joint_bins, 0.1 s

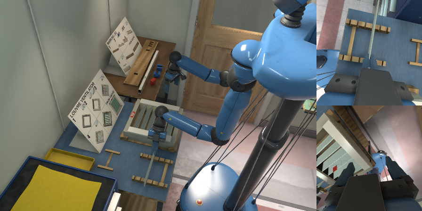R joints -24 26 85 0 -111 24, 538 -7 182, 0 0 -100, 0 -100 0, 94. L joints 12 -5 102 -32 -102 97, 349 392 84, -22 48 -85, 91 41 0, 3. Torso joints 801. Base. Camera -147 1104 1292, 41 -58 -70, -78 -62 6

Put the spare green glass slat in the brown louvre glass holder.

128 128 128 128 128 128 255 128 128 128 129 128 128 1 128 128 128 128
